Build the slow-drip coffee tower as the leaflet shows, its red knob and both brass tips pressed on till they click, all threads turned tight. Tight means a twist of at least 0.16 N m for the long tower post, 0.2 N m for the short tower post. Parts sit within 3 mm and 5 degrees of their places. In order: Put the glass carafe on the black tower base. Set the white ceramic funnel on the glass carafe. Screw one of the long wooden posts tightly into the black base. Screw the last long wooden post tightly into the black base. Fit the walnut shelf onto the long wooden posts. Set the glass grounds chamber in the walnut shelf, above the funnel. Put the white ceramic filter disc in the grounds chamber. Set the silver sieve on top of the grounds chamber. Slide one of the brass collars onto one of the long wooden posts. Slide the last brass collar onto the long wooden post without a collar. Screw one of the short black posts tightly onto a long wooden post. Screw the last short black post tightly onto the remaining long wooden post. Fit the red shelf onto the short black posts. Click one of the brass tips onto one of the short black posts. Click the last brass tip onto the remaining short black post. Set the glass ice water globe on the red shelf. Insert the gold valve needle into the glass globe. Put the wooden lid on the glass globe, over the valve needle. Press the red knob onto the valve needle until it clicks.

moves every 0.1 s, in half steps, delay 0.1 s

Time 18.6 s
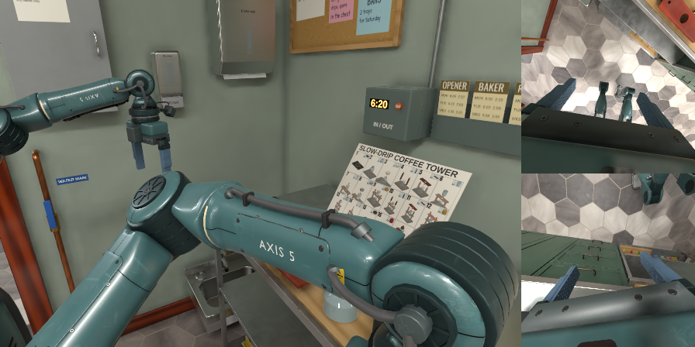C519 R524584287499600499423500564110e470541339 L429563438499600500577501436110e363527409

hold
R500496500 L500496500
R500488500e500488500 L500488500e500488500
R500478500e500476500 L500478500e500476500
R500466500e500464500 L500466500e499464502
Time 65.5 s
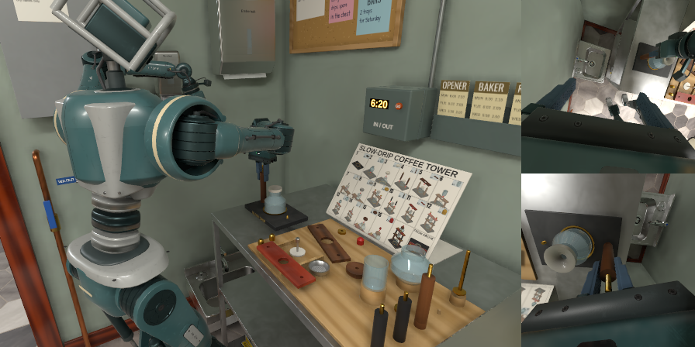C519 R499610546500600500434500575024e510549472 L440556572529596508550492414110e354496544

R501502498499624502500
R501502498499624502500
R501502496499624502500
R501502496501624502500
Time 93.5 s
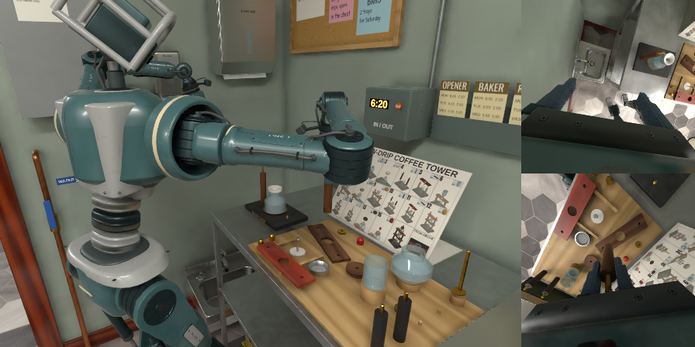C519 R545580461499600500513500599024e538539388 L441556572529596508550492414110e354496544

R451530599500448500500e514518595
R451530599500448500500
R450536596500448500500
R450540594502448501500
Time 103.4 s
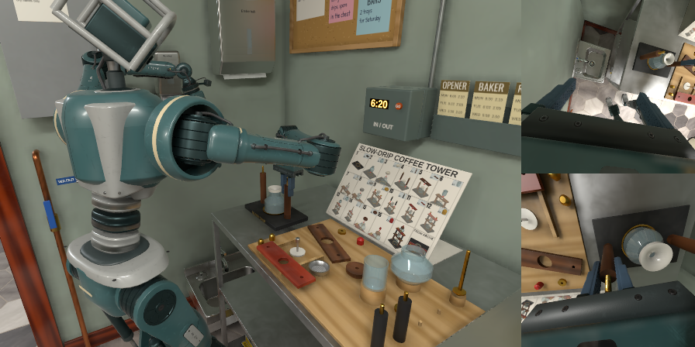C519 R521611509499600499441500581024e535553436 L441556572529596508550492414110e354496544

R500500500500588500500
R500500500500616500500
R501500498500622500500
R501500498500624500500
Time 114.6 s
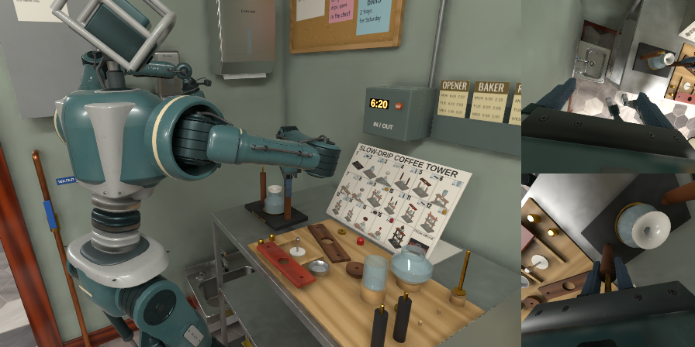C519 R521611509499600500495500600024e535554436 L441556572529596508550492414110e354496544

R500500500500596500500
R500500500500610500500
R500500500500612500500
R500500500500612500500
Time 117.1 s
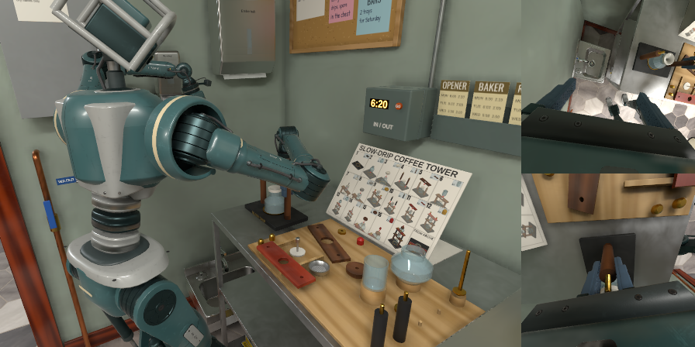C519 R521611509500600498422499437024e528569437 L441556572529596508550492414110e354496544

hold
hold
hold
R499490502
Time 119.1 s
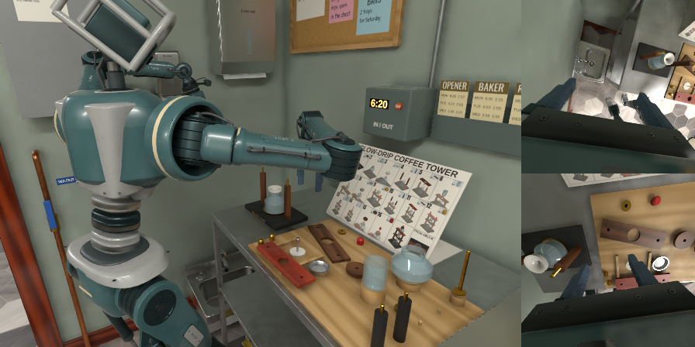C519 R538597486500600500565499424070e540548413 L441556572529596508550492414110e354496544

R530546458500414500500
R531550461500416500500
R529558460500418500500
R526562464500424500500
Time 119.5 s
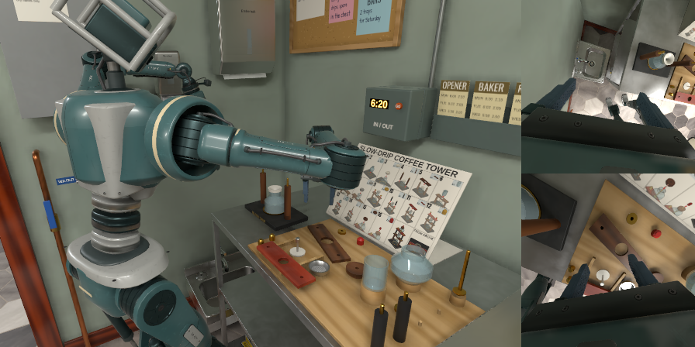C519 R544607478500600500597500475070e540549404 L441556572529596508550492414110e354496544

R523564469500436500500
R516564477500454500500
R509558488501474498500
R503546495501488498500
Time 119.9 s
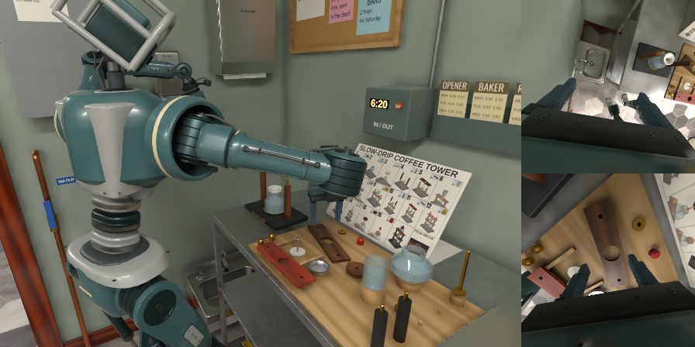C519 R548620472500600500599500517070e539551399 L441556572529596508550492414110e354496544

R502530501
R500516500
R499506502
R500502500
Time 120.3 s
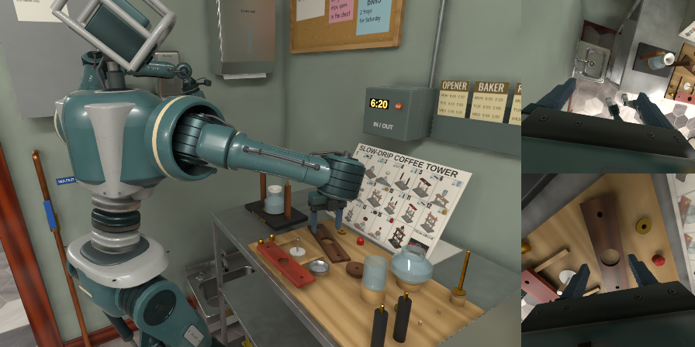C519 R549626471500600500598500520070e538553399 L441556572529596508550492414110e354496544

hold
hold
R502516501e501498504
R504530501499500502500
R505534503
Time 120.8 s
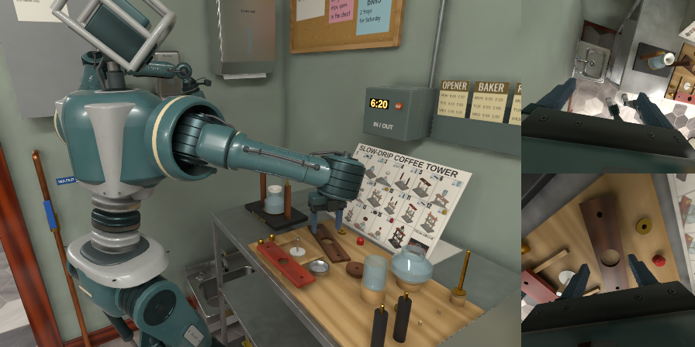C519 R549627471500600500598500520070e538553400 L441556572529596508550492414110e354496544

R503532503
R502528501
R501524498
R500516500
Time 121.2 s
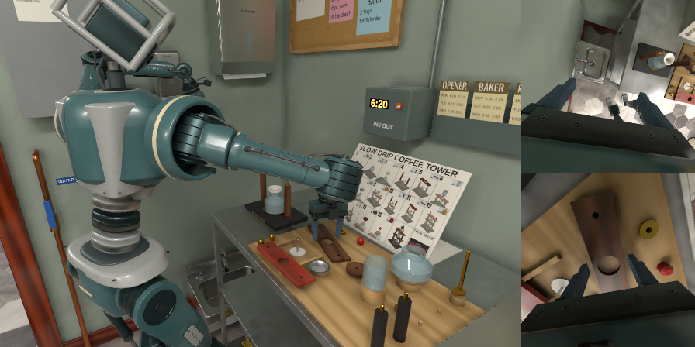C519 R550634472499600500598501520070e538556402 L441556572529596508550492414110e354496544

hold
R500502500
R500500500500500500476
hold
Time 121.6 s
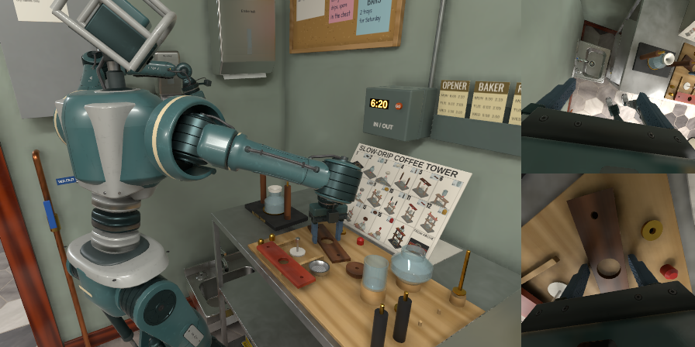C519 R550636472499600500598501520070e538557402 L441556572529596508550492414110e354496544

R500500500
hold
hold
hold
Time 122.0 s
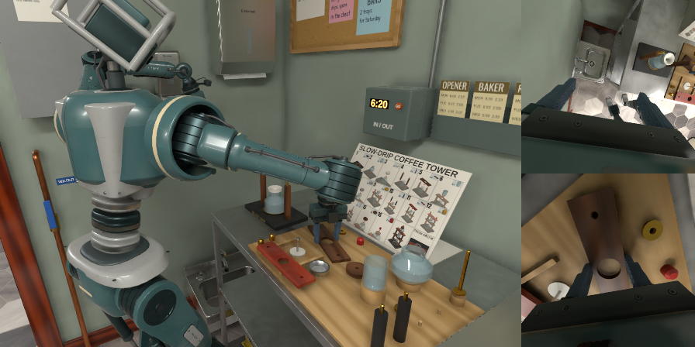C519 R549637472499600500598501520057e538557402 L441556572529596508550492414110e354496544

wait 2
R500472500
R499438502
R496400507
R491378510500498500500
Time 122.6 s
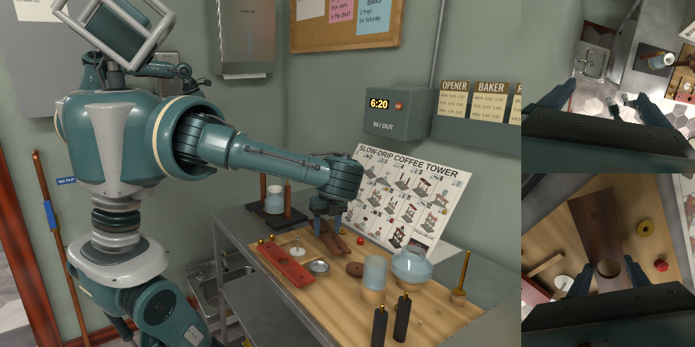C519 R549628472500600500598500520057e538554401 L441556572529596508550492414110e354496544

R484366521500496500500
R477366531500494500500
R465372547500492500500
R455382560500490500500
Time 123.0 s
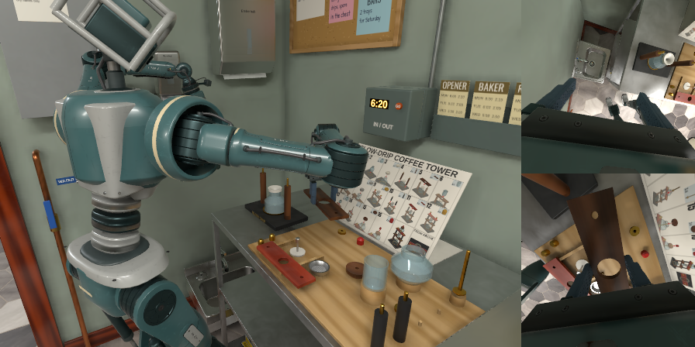C519 R546600477500600500597500523057e540547401 L441556572529596508550492414110e354496544

R447398577499486502500e506472588
R439416589499484502500e500470603
R428440599500482500500
R422462606500482500500e480474613
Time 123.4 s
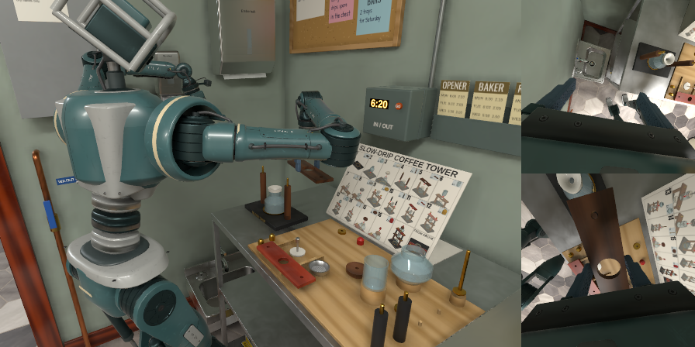C519 R536581492499600500595501531057e541541418 L441556572528596508550492414110e354496544

R421486609500482500500e470474612
R423506612502482499500e460486613
R427530605502482499500e454502602
R434550592500484500500
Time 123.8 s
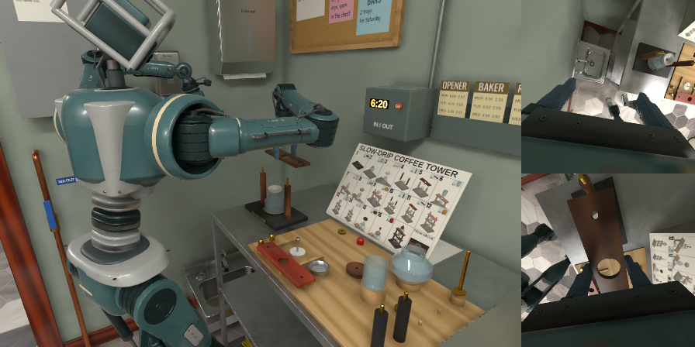C519 R519577515499600500590501544057e535537443 L441556572529596508550492414110e354496544

R457554561502490501500
R480552530502496501500
R496540507502498501500
R502526501
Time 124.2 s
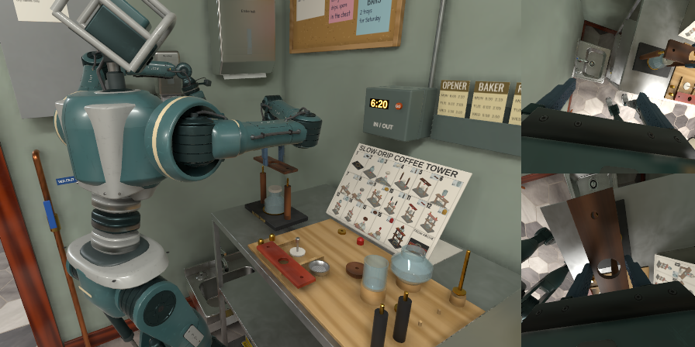C519 R509587528499600500586501551057e527540456 L440556572529596508550492414110e354496544

R502512501
hold
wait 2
R499504502
R501508504
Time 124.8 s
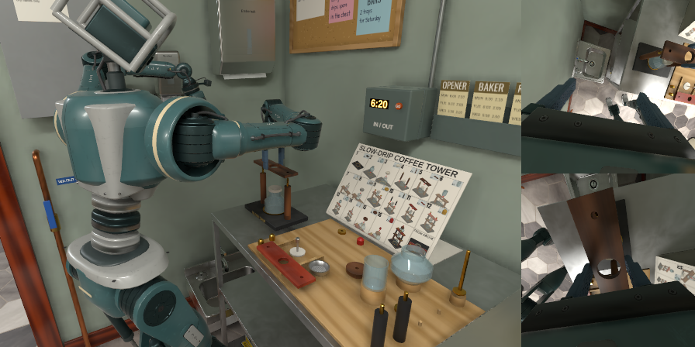C519 R509591529499600500586500551057e527542456 L441556572529596508550492414110e354496544

R501510504
R501510502
R500512500
R500512500
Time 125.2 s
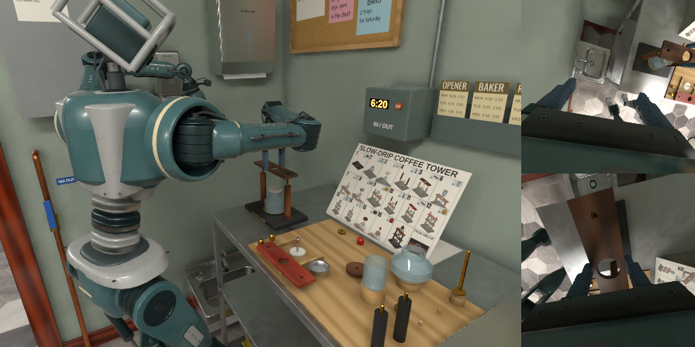C519 R510593529499600500586501551057e527543456 L441556572529596508550492414110e354497544

R500510500
R500510500
R500512500
R500512500
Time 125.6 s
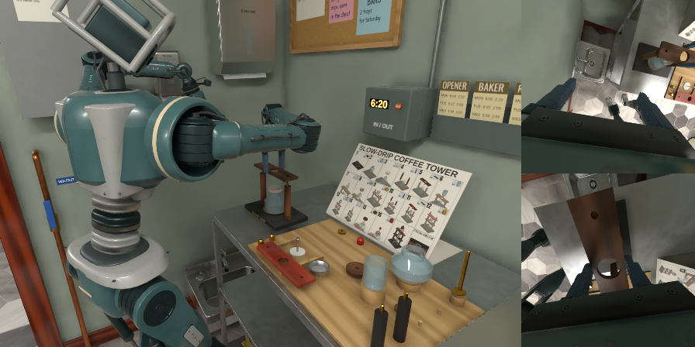C519 R510595529499600500586501551057e526544456 L441556572529596508550492414110e354496544

R500510500
R500510500
R500510500
R500510500
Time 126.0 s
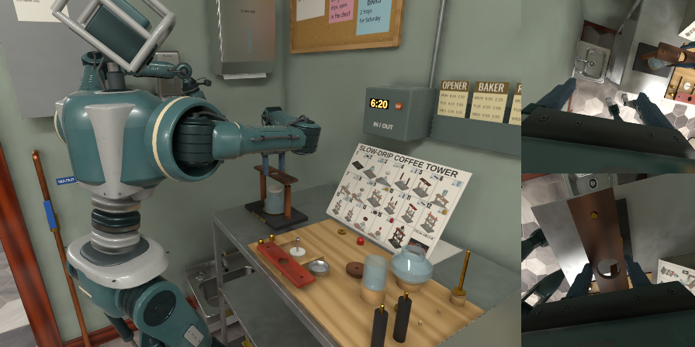C519 R509598529499600500586501551057e526545456 L441556572529596508550492414110e354496544

R500510500
R500510500
R500510500
R500512500
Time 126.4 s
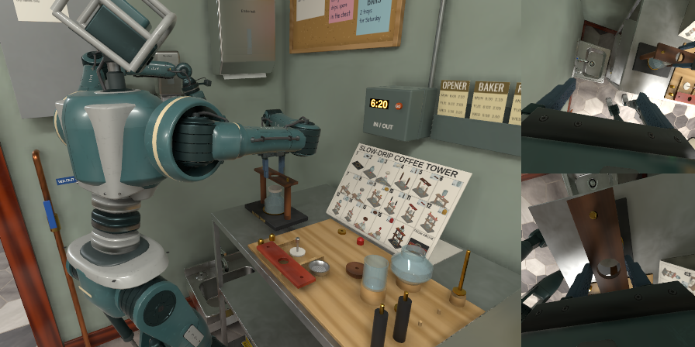C519 R510600529499600500586500551057e526546456 L441556572529596508550492414110e354496544

R500512500
R500510500
R500510500
R500500500
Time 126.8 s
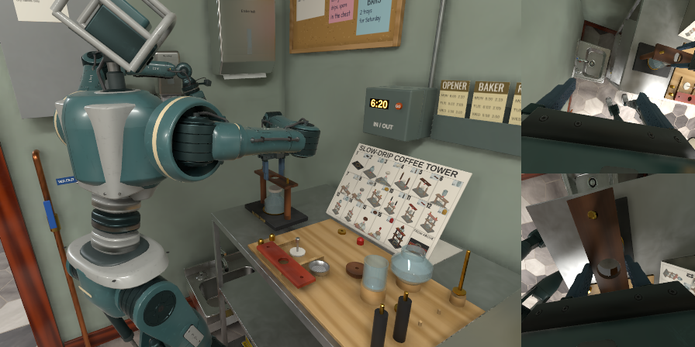C519 R510602529499600500586501551057e526547456 L440556572529596508550492414110e354496544

hold
hold
hold
hold
hold
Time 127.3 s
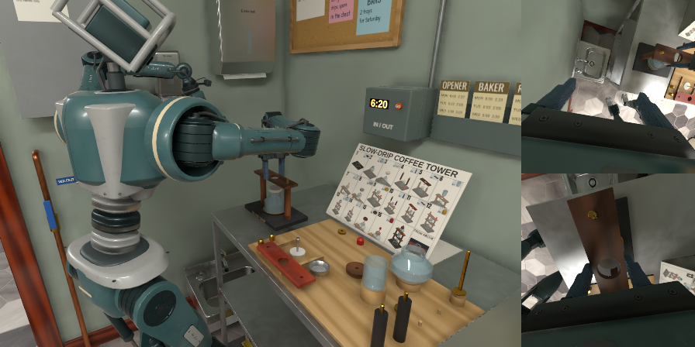C519 R509602529499600500586501551057e526547456 L441556572529596508550492414110e354497544

R500500500500500500512
hold
hold
hold
hold
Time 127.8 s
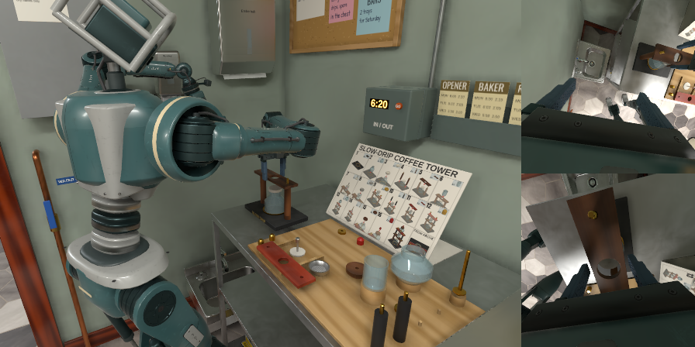C519 R510602529499600500586501551069e526547456 L441556572529596508550492414110e354496544

R501484496
R505464489
R518450461502500501500
R534452428504500501500
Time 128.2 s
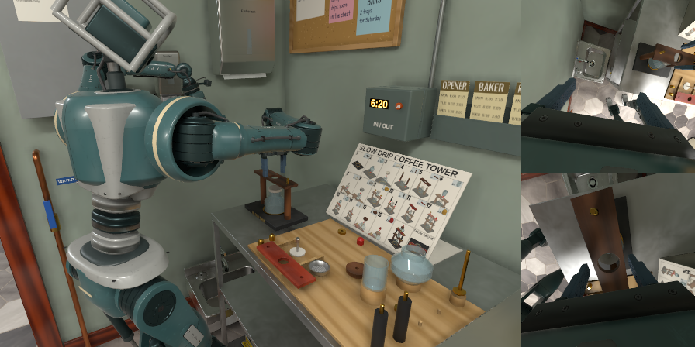C519 R510597528499600500586500551069e527545455 L441556572529596508550492414110e354496544

R547460403503502503500
R550472389503502503500
R554482384503500503500
R554490382503500503500
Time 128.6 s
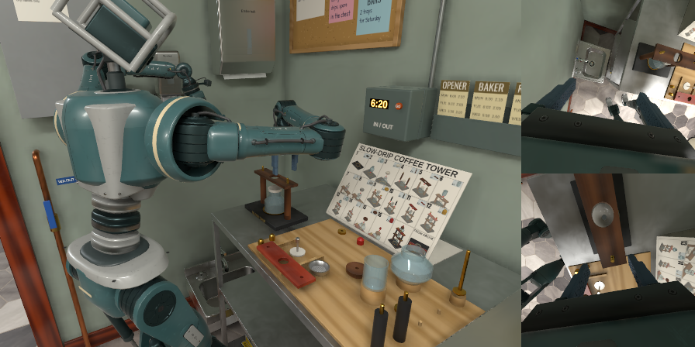C519 R520589507498600504586500550069e537542436 L441556572529596508550492414110e354497544

R554494382503502503500
R554496382505502505500
R555498380
R554502382503500503500
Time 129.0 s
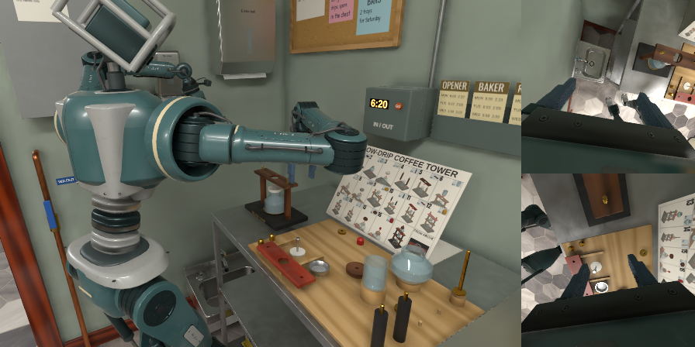C519 R531587482496600508587500550069e541542407 L441556572529596508550492414110e354497544

R554504382503500503500
R556506382505500503500
R556508382505500503500
R554510382503502503500
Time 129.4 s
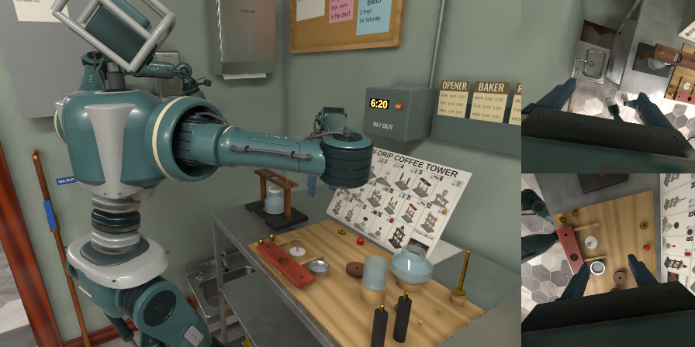C519 R543588456494599511587500550069e534538380 L441556572529596508550492414110e354497544

R554512384503502503500
R555514384503500503500
R555518384504500501500e446480438
R554522384506502502500e451490450
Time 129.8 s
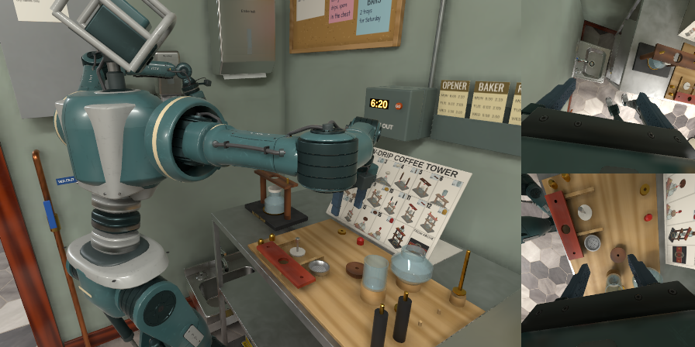C519 R555591432492599515587500549069e523532361 L441556572529596508550492414110e354497544

R549528393
R544534404503500503500
R531538436
R517538465
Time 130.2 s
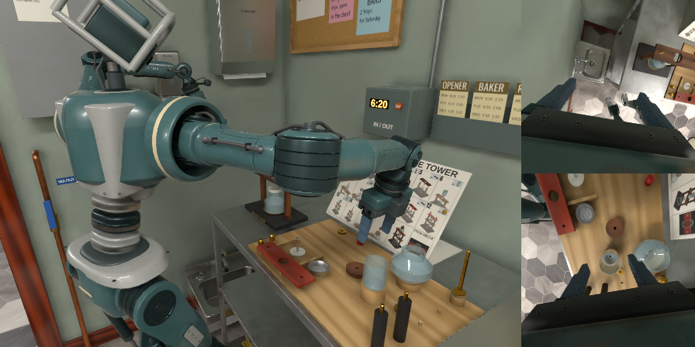C519 R564597410490598518588500548069e514530353 L441556572529596508550492414110e354496544

R505530489
R501518498
R499510502
hold
